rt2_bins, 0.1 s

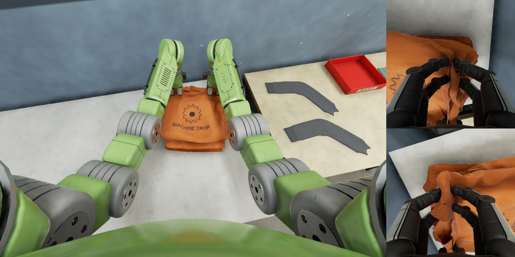R 644 -94 125, 11 0 -99, -99 -1 -11, 3, tips 19 -11 145, 18 8 145, -18 8 145, -18 -9 145. L 644 78 125, 11 0 -99, 99 1 11, 2, tips 18 9 145, 18 -8 145, -18 -8 145, -18 9 145. Base. Head 0 63. Camera 98 0 810, 45 0 -89, 0 -100 0

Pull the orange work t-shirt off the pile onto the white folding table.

0 128 128 128 128 128 128 215 128 124 129 128 133 129 128 133 130 128 122 130 128 128 128 128 128 128 255 128 128 128 128 128 128 128 128 128 128 128 128 128 128 128 128 128
